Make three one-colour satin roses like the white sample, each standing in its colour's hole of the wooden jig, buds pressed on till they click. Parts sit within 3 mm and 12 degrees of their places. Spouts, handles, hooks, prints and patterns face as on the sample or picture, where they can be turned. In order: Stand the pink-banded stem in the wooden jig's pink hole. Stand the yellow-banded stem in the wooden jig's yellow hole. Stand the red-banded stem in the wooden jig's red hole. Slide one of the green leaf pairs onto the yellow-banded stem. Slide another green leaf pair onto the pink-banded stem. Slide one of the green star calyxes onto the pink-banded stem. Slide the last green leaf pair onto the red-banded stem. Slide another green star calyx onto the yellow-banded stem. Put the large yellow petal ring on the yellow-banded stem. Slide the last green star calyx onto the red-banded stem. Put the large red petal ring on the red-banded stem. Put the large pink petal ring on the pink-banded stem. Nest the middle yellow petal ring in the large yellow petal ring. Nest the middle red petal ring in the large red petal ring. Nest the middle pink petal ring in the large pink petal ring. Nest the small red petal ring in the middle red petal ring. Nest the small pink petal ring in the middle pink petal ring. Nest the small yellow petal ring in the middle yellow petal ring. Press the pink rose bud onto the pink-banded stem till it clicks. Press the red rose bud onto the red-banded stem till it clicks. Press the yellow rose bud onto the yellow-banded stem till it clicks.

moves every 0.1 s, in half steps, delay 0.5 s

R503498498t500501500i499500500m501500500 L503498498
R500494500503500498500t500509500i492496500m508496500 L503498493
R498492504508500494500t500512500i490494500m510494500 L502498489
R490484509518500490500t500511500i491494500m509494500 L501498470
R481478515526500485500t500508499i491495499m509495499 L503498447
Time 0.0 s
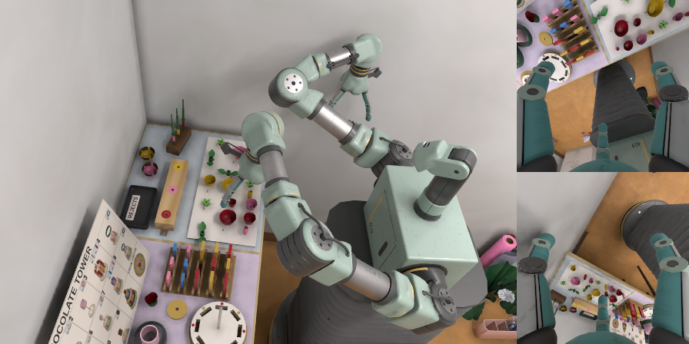C551 R597749521500600500501500400142t500418647i571541647m429541647e541701483 L519736419500600500499500600142t500582647i571459647m429459647e543688353

R470472520533498480500t500506500i491495500m509495500 L502498421
R464468522538498477500t500505500i491495500m509495500 L503498401
R460468522540496478500t500506500i490494500m510494500 L501498391
R457470519540494478500t500507500i490494500m510494500 L503498387
R455472519540490478500t500508500i490494500m510494500 L503496390
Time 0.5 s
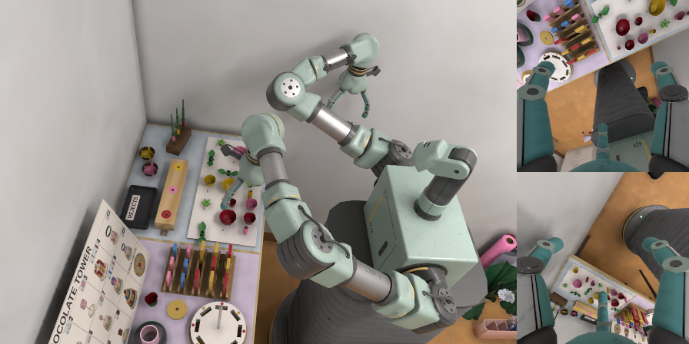C551 R596747523504600506501506400123t500431647i560535647m440535647e539703481 L519736416500600500499500600142t500582647i571459647m429459647e543688351

R450474515540488478500t500508500i490494500m510494500 L504496391
R446474513540486478500t500508500i490494500m510494500 L504496398
R443476509540486480500t500508500i490494500m510494500 L503498408
R443478505539484479500t500508500i489494500m511494500e504616471 L502498431
R441482501539484479500t500511500i489494500m511494500 L503498457
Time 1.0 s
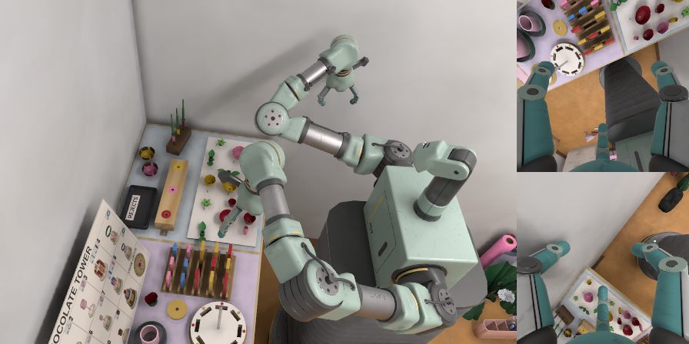C551 R587741528520592534507533406095t500440647i546527647m454527647e532720471 L519737394500600500499500600142t500582647i571459647m429459647e544688332

R438484498539482479500t500512500i489494500m511494500 L502498482
R437486499537480480500t500512500i489494500m511494500
R439488495537480480500t500512500i489494500m511494500
R439490493537480480500t500513500i495497500m505497500
R439490488537480480500t500513500i495497500m505497500
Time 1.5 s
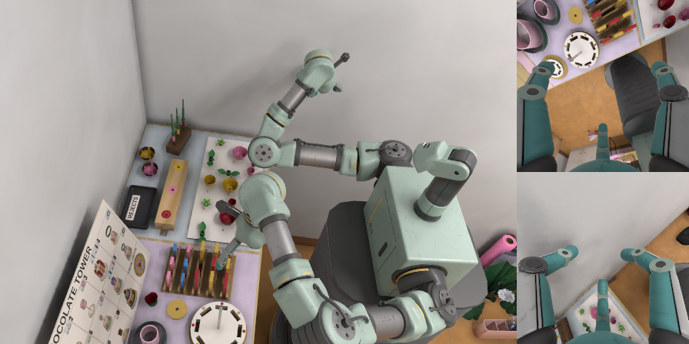C551 R575735532529573562524557422064t500453647i532518647m469518647e530743462 L519736375500600500499500600142t500582647i571459647m429459647e549688313

R439492485535480481500t500510500i498499499m502499499
R441492484534478479500t500506497i488493495m512493495
R443492483536478478500t500504500i499499500m501499500
R444492482537478480500t500506498i493495497m507495497e555580535
R446492481537480480500t500513495i488493492m512493492
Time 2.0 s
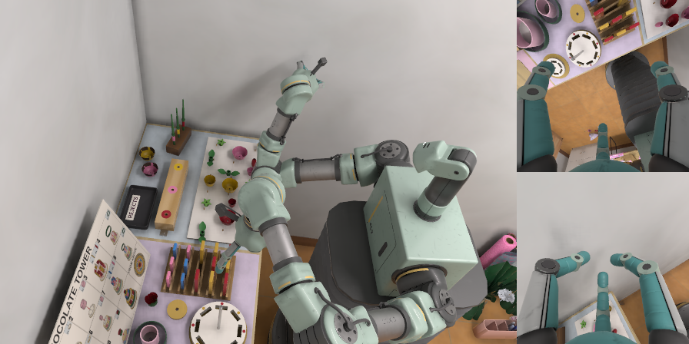C551 R559732531527544586546572448029t500474647i518511647m482511647e537771459 L519736373500600500499500600142t500582647i571459647m429459647e550688311

R449492479537480480500t500501500i500500499m500500499
R450492476537480480500t500496502i507504503m493504503
R452492475537478480500t500493504
R452492475537478480500
R453490474538480481500
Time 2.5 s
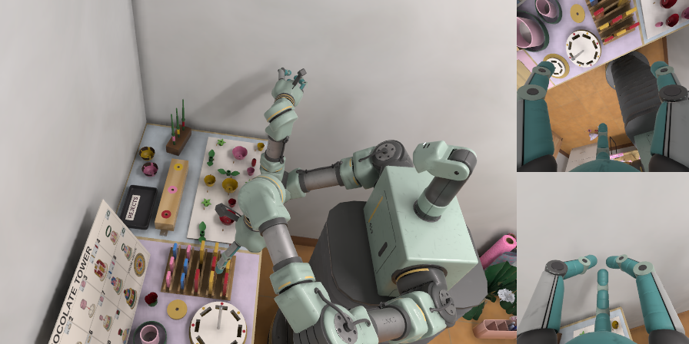C551 R547730528519518597563574474013t500483645i511506645m489506645e545786462 L519736373500600500499500600142t500582647i571459647m429459647e550688311

R454490471538480481500i501501501m499501501
R457492469538480481500
R459492468538480481500
R460492466538480481500
R460494466538480481500
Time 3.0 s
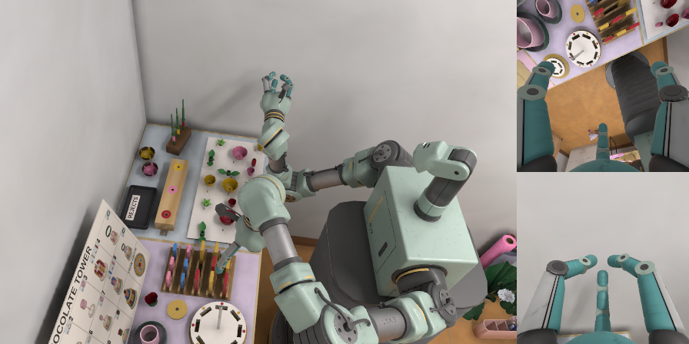C551 R535728523504488599575566505019t500481647i515508646m485508646e557798472 L519736373500600500499500600142t500582647i571459647m429459647e550688311

R462496465538480481500
R464496464538480481500e545482581
R465498463538480481500e542476580
R465500463540480480500e541470579
R467502465540480480500 L503498498
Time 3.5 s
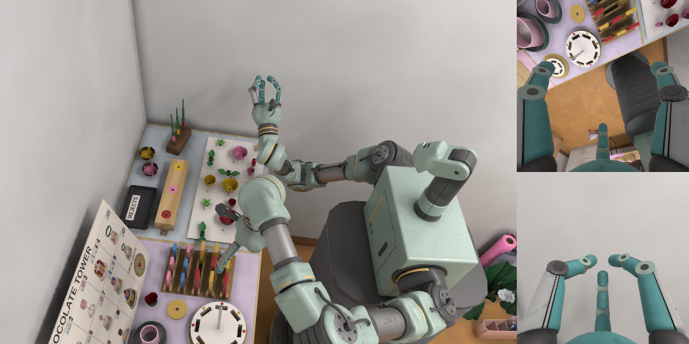C551 R525726516486461591581549534021t500481647i516509647m484509647e569803486 L519736374500600500499500600142t500582647i571459647m429459647e550688311

R468504464538480481500
R471508464537480480500
R471512464537480480500
R475514466537482480500
R477514470537482480500
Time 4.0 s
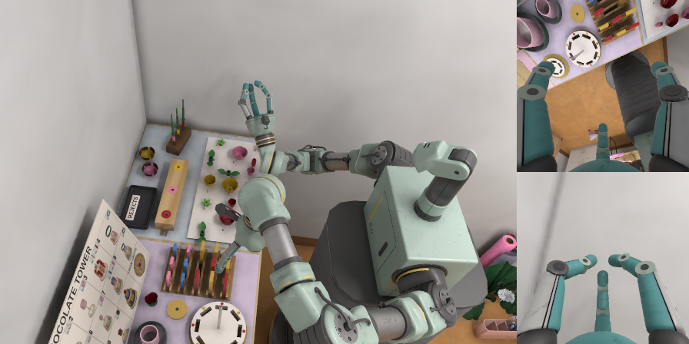C551 R515726508466440572579523557021t500481647i516509647m484509647e579800503 L519736374500600500499500600142t500582647i571459647m429459647e550688311

R483512475531486482500
R488510482522488485500
R494508487513492491500
hold
hold
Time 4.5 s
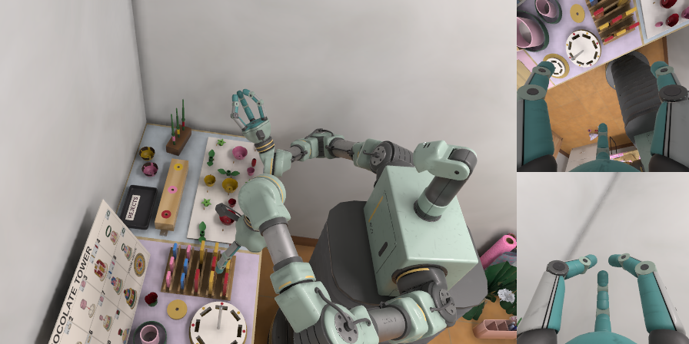C551 R508728499447429547571494570021t500481647i516509647m484509647e587791517 L519736374500600500499500600142t500582647i571459647m429459647e550688311

hold
hold
hold
hold
R505492497 L505496497
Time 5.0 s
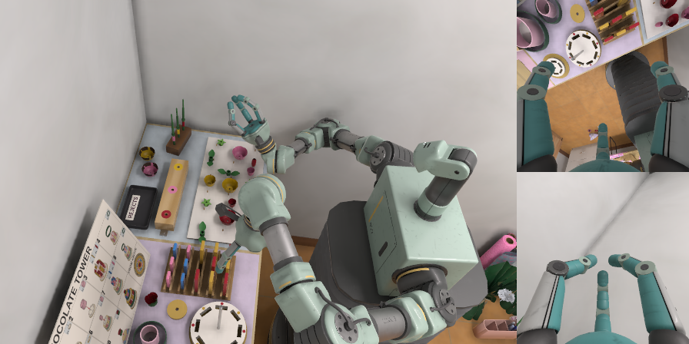C551 R505730496438429533565478573021t500481647i516509647m484509647e591784524 L519736374500600500499500600142t500582647i571459647m429459647e550688311

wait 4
R503490498 L503492498
R503478498e496484498 L503480498e496488501
R503462498e496466498 L503464498e496472501
R503444498e494450499 L503446498e497454502
R503436498e492446498 L503438498e499446503
R502440496e493448497 L503440498e499448503
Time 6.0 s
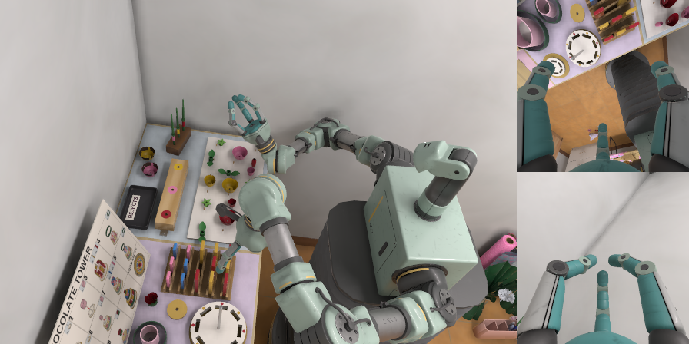C551 R506730496438429533565478573021t500481647i516509647m484509647e591784525 L520736373500600500499500600142t500582647i571459647m429459647e550688311

R503442498e493448497 L503442498e499448503
R502448496e496450498 L501448497e498452501
R503448498e496452498 L501450497e498452501
R503450498e498452497 L503452498e497454502
R503448498e498452497 L503450498e497452502
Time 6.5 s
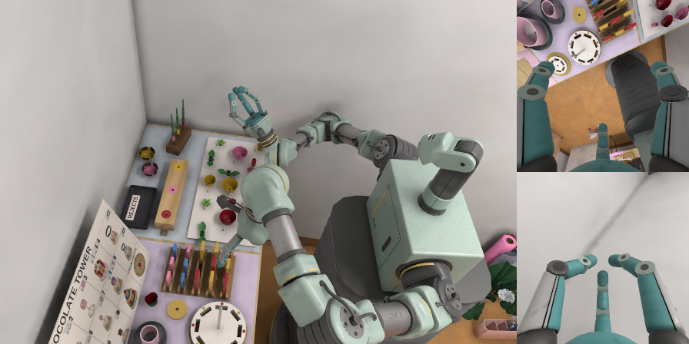C551 R506720496438429533565478573021t500481647i516509647m484509647e591777525 L520727373500600500499500600142t500582647i571459647m429459647e550681311

R503448498e498450497 L503448498e497452502
R503452498e498452497 L503454498e494456499
R503468498e499462496 L503468498e494468499
hold
R501496497
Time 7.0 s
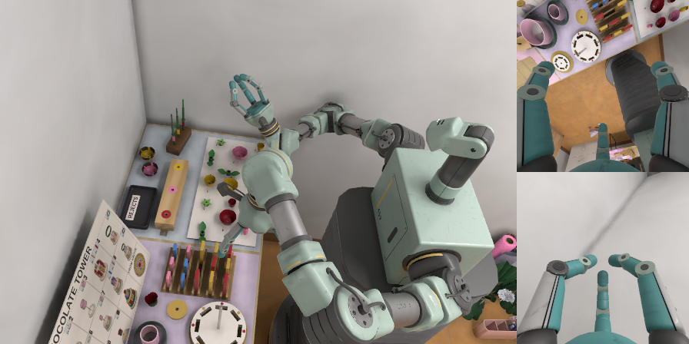C551 R506709496438429533565478573021t500481647i516509647m484509647e591766525 L520716373500600500499500600142t500582647i571459647m429459647e550670311

hold
hold
R503494498
hold
B502501502
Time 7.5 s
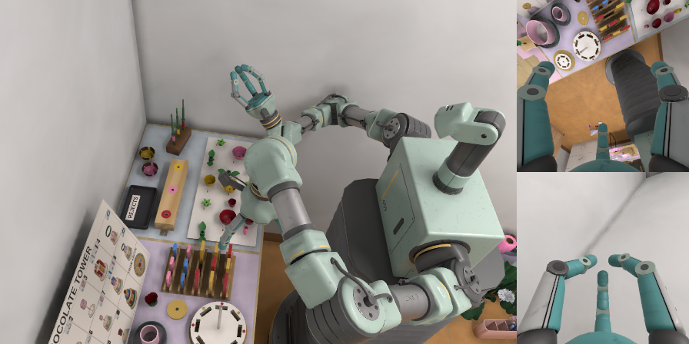C551 R506702496438429533565478573021t500481647i516509647m484509647e592756525 L520708373500600500499500600142t500582647i571459647m429459647e550661311

B509503508
B520506518
B531509529
B540512538
B546514543
B550516546
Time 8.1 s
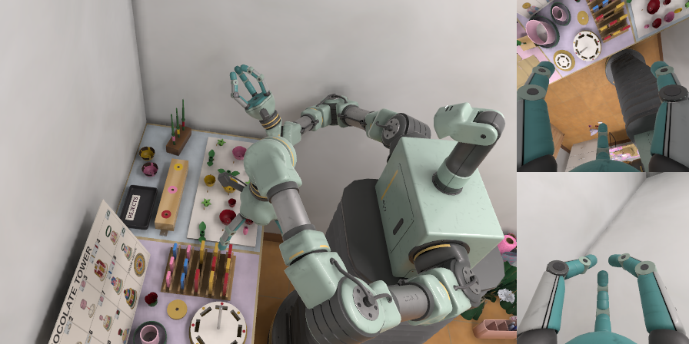C551 R505702496438429533565478573021t500481647i516509647m484509647e591756525 L520708373500600500499500600142t500582647i571459647m429459647e550661311

B549516546
B546515543
B540512537
B532510530
B521507520
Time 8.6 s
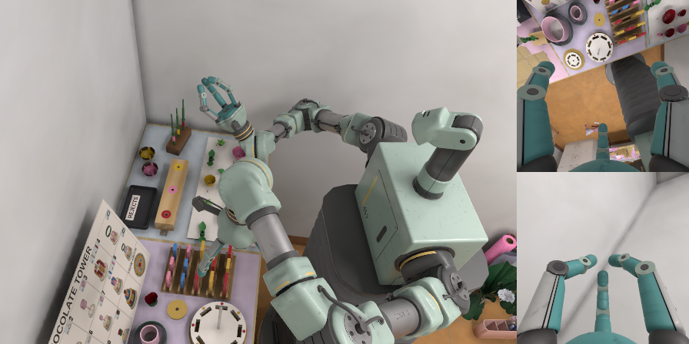C551 R480702477435429527557478579021t500481647i516509647m484509647e562757514 L507709357500600500488500599142t500582647i571459647m429459647e544661297

B510503510
hold
L506496504 B498500498
R496500501 B493499493
B490499491
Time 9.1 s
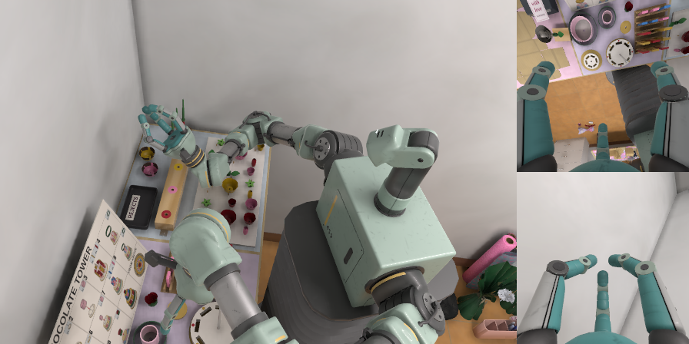C551 R449702446432429517545478587021t500481647i516509647m484509647e526756496 L492709331501600500475500597142t500582647i571459647m429459647e538661278

hold
hold
hold
hold
hold
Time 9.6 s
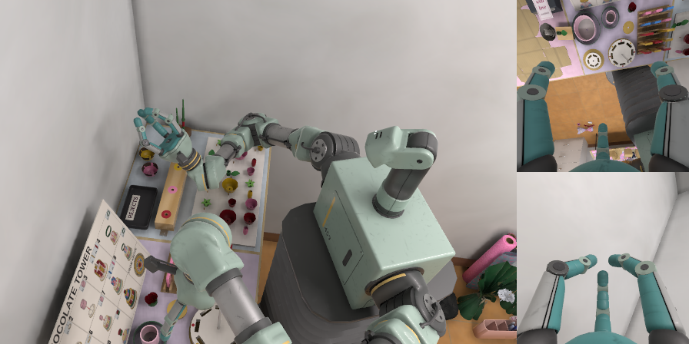C551 R448702445432428517544479587021t500481647i516509647m484509647e524756495 L493708330500600500474500597142t500582647i571459647m429459647e537661277

hold
hold
hold
hold
hold
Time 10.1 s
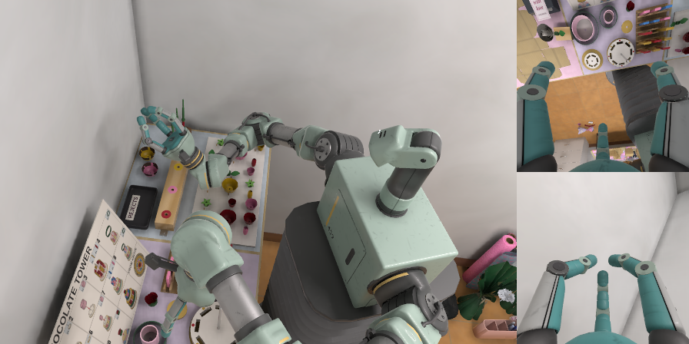C551 R449702447432429517545478587021t500481647i516509647m484509647e526756496 L493709331501600500475500597142t500582647i571459647m429459647e538661278

hold
hold
hold
hold
R500494494506498500500
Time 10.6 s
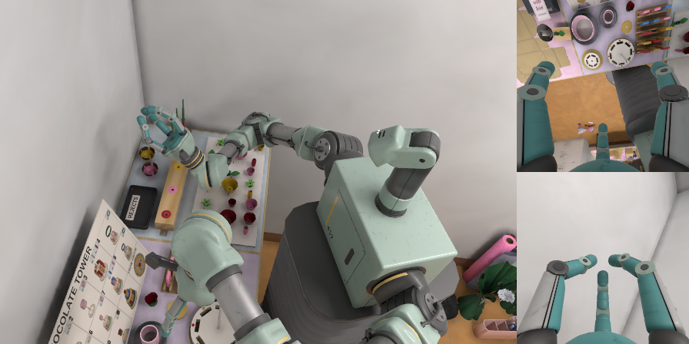C551 R450702447432429517545478587021t500481647i516509647m484509647e526756496 L494708332500600500475500597142t500582647i571459647m429459647e538661278

R493490486512496498500
R482484475524492496500
R475480467531490493500
R472482463540488492500
R471482462542486491500
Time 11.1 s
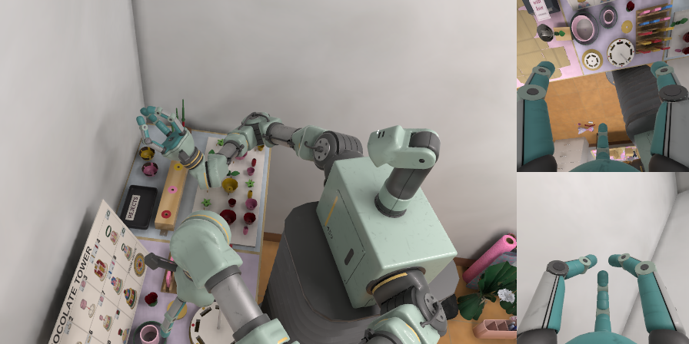C551 R450702447432429517545478587021t500481647i516509647m484509647e526756496 L493708332500600500475500597142t500582647i571459647m429459647e538661278

R472486463543486491500
R471488466545486488500
R472492470545486488500
R475494473544484486500
R477498477544484486500
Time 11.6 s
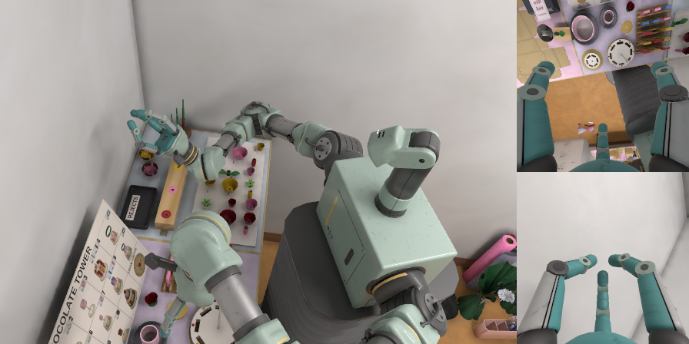C551 R444699440428430495537456582021t500481647i516509647m484509647e524746501 L493708331500600500475500597142t500582647i571459647m429459647e538661278

R479498482544486486500
R483500487543486484500
R486502490543484484500
R490502495541484483500
R493504498541484483500
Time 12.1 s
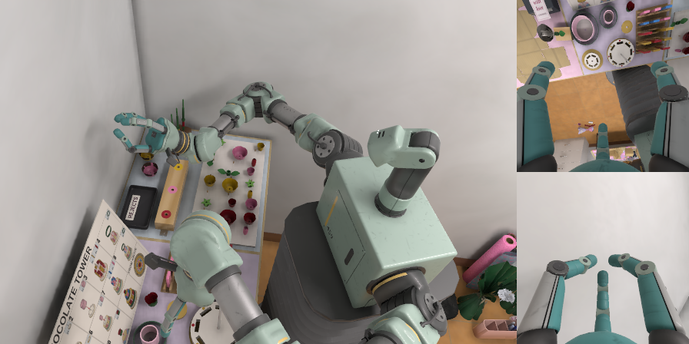C551 R437698433425442469525431568021t500481647i516509647m484509647e525735507 L493708332500600500475500597142t500582647i571459647m429459647e538661278

R497504503540482481500
R502502506542482480500
R507504508542482480500
R512504509541482483500
R516506509541480483500
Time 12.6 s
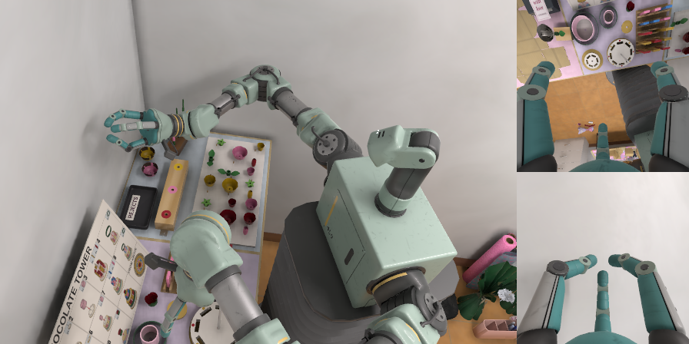C551 R433700430424465445509411544021t500481647i516509647m484509647e528723512 L493708332500600500475500597142t500582647i571459647m429459647e538661278

R517506513541480483500
R521510516541480485500
R521514518541482485500
R520518520544482486500
R517520524545482488500
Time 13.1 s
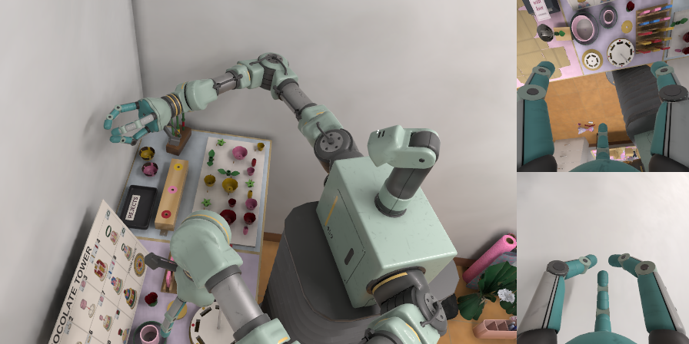C551 R433703431430495429492401515021t500481647i516509647m484509647e531714515 L493708332500600500475500597142t500582647i571459647m429459647e538661278

R516524526545482490500
R514528531546484492500
R511532536546486492500
R509536542546488492500
R507538549546488492500
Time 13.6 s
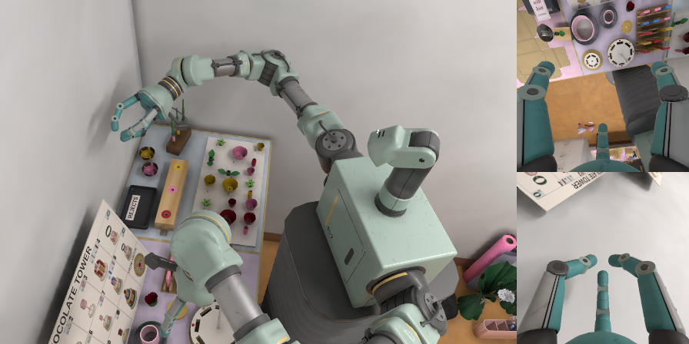C551 R437707435442526423481403482021t500481647i516509647m484509647e531711515 L493708332500600500475500597142t500582647i571459647m429459647e538661278

R507542553546488492500
R507544559545488490500
R506548564545488490500
R508550569545488488500
R510552575545488488500
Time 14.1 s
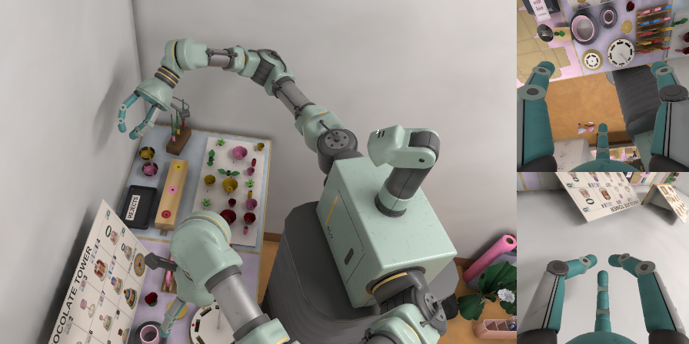C551 R440715444453555430479417449021t500481647i516509647m484509647e527709513 L493708331500600500475500597142t500582647i571459647m429459647e538661278

R514552580544488486500
R516552586544488486500
R522552590543486482500
R525554593542486480500
R533554597541486479500
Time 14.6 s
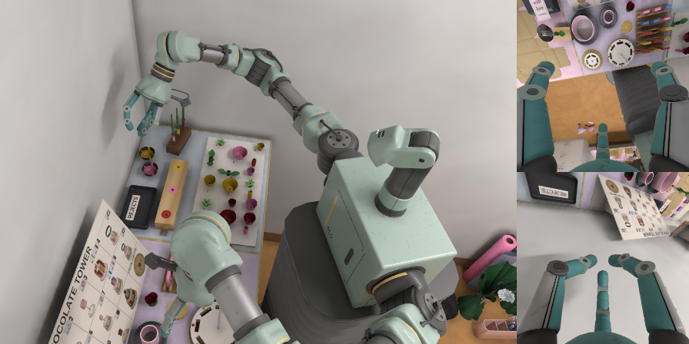C551 R441726458464578449479440422021t500481647i516509647m484509647e523708511 L493708331500600500475500597142t500582647i571459647m429459647e538661278

R536554598540486477500
R543550599538486476500
R542544593533486475500
R538532576525490480500
R530522553518492485500
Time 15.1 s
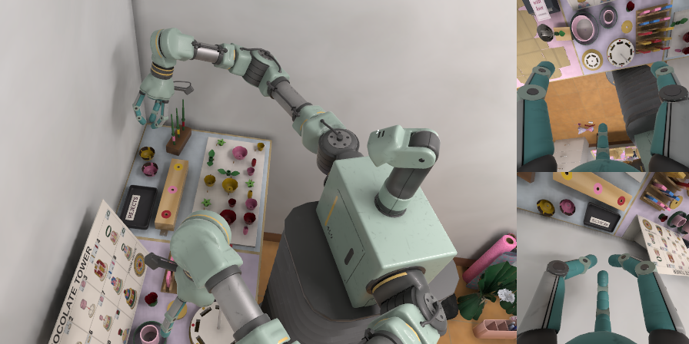C551 R445741481481595477483474405021t500481647i516509647m484509647e522708510 L493708332500600500475500597142t500582647i571459647m429459647e538661278

R518510527
R510502509505498496500
hold
hold
hold
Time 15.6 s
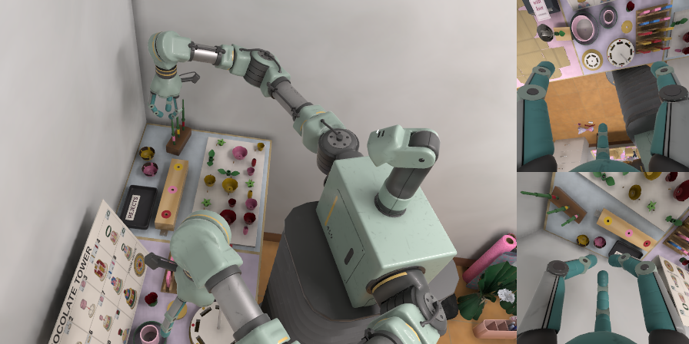C551 R454750501498600498490498400021t500481647i516509647m484509647e523709511 L493708332500600500475500597142t500582647i571459647m429459647e538661278

R504496499
R504494499
R504488501500498500500
R503484503500496500500
R499490515500492500500
R496500531500486500500
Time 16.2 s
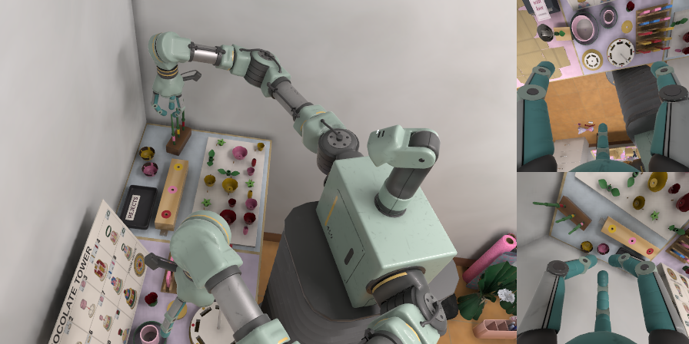C551 R455751502500600500491500400021t500481647i516509647m484509647e523709511 L493708331500600500475500597142t500582647i571459647m429459647e538661278

R496516546500476500500
R494532553500468500500
R493544558501460502500
R493550558501458502500
R495550555501462502500
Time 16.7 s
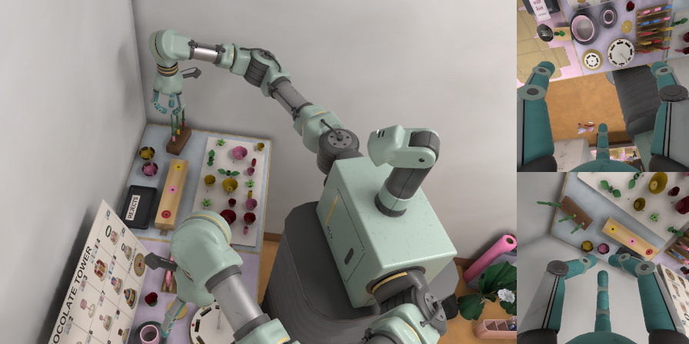C551 R454750504500600500494500400021t500481647i516509647m484509647e523708511 L493708331500600500475500597142t500582647i571459647m429459647e538661278

R496548548501468502500
R498540535503478501500
R501532521
R501520508
hold
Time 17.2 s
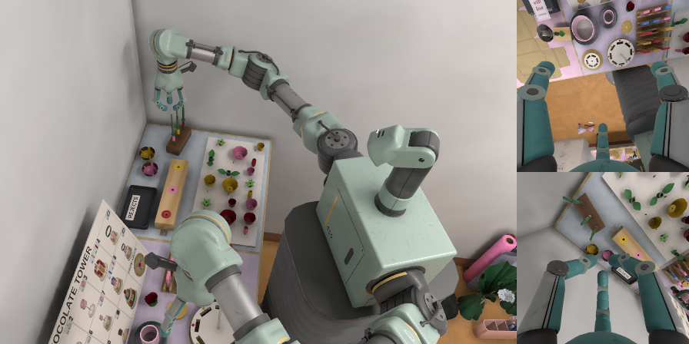C551 R452758516500600500520500402021t500481647i516509647m484509647e522711510 L493708332500600500475500597142t500582647i571459647m429459647e538661278

hold
R504498499
hold
hold
hold
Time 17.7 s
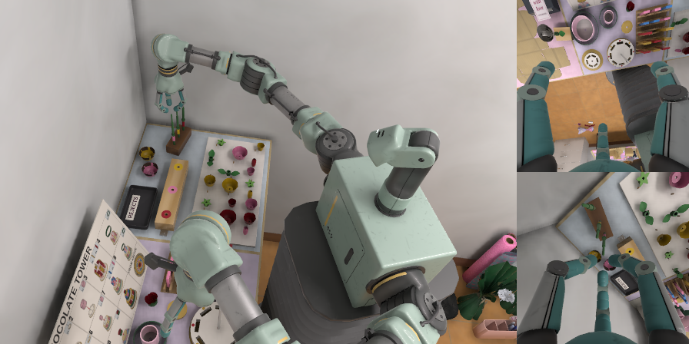C551 R451767523500600500532500405021t500481647i516509647m484509647e521715509 L493708332500600500475500597142t500582647i571459647m429459647e538661278

R506500498
R506508498500498500500
R508528499500496500500
R506550500498494501500
R508568497500492500500
R505578496500488500500
R505576496500488500500
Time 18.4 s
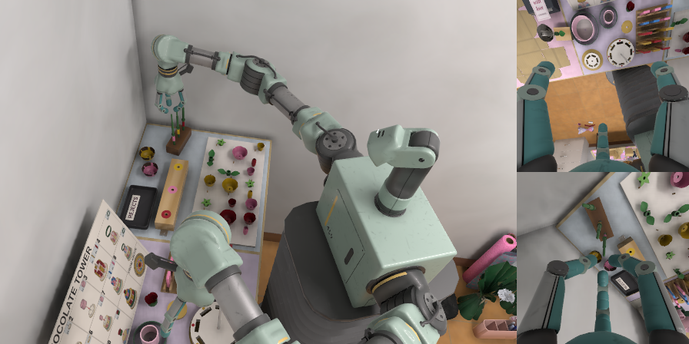C551 R451767523500600501532501405021t500481647i516509647m484509647e521715509 L493708331500600500475500597142t500582647i571459647m429459647e538661278

R503570497500490500500
R503554497501494502500
R503538497501496502500t500501500i499500500m501500500
R506520498t500504499i495497498m505497498
R503510497500498500500t500503500i498499500m502499500
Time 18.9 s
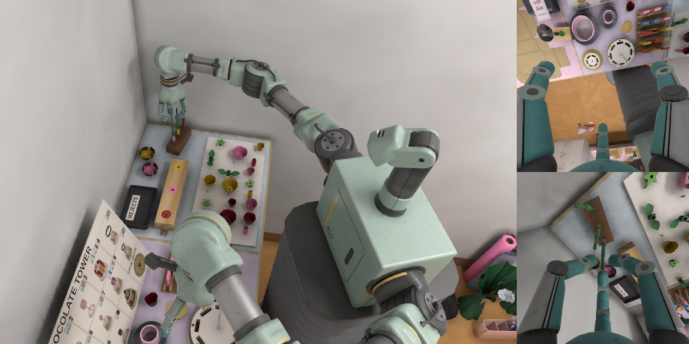C551 R452779523500600500537500407021t500481647i516509647m484509647e522719509 L493708332500600500475500597142t500582647i571459647m429459647e538661278

Rt500503499i496497498m504497498
Rt500499500i501500500m499500500
R504496499t500500501i500500501
Rt500503500i498499501m502499501
Rt500505500
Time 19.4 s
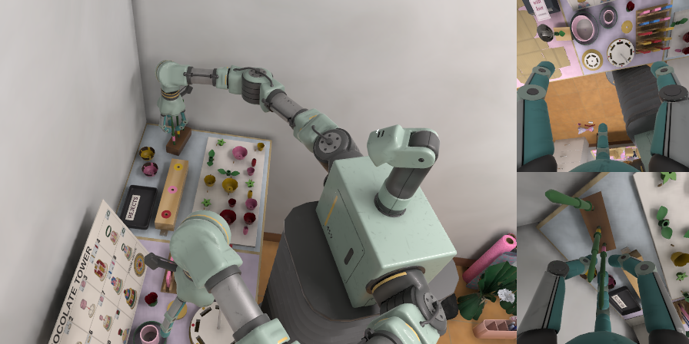C551 R452791523500600500542500409016t500483646i514508646m486508646e522723508 L493708331500600500475500597142t500582647i571459647m429459647e538661278

Rt500506500i495498500
Rt500505500i495497500m504498500
Rt500505500m504498500
Rt500501500i499499500m502499500
Rt500503498i495497497m504498497
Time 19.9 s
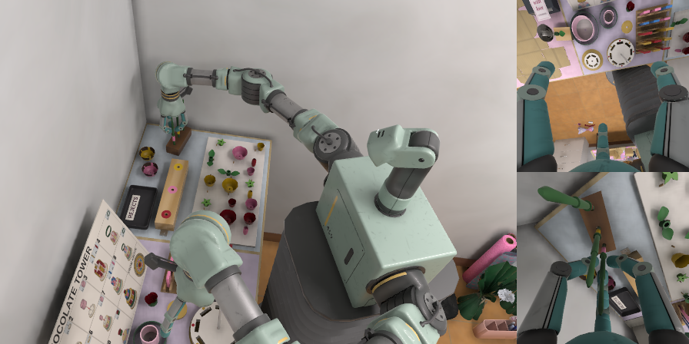C551 R452792523500600500542500409013t500486647i512507647m487507646e521724508 L493708331500600500475500597142t500582647i571459647m429459647e538661278

hold
Rt500504498
hold
hold
R503494497
R503488497
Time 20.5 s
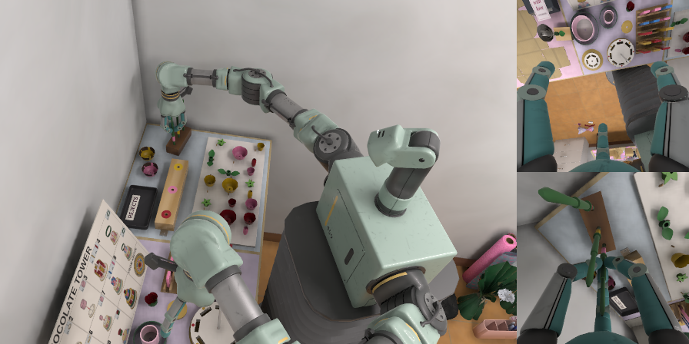C551 R452792523500600500542500409005t500490647i509505647m490506647e521724508 L493708331500600500475500597142t500582647i571459647m429459647e538661278

R504478499
R502468499
R503458501
R501452497
R501448491
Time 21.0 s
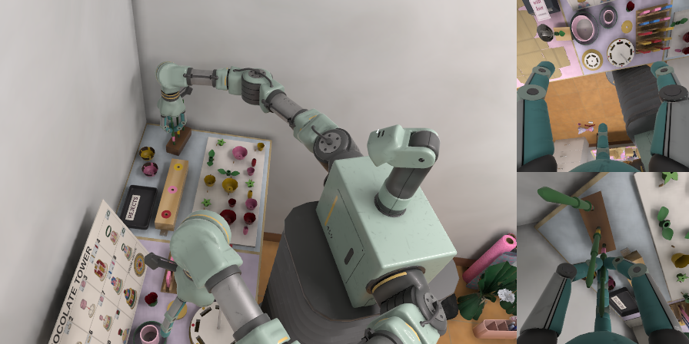C551 R452792523500600500542500409004t500491647i508505647m490506646e521724508 L493708332500600500475500597142t500582647i571459647m429459647e538661278

R498448477
R491456452
R485468423e481490490
R479480395
R481488379
